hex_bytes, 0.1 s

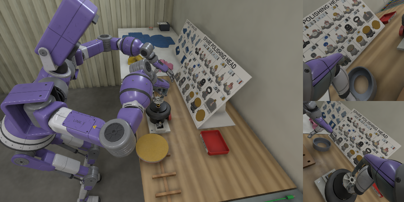R 51 538 661, 0 100 0, 87 0 50, 22, tips 15 21 125, 16 71 126, 6 45 63, -10 42 56. L 84 637 968, 0 100 0, -98 0 17, 96, tips 15 27 114, 21 -121 115, 4 -122 116, -12 -122 112. Base. Camera 703, 2 65 76, 100 -3 0

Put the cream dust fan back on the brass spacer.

8028198278267F1800EE2800800800800800800800800800800800800800800800800800800000800800800800800800800800800800800800800800800
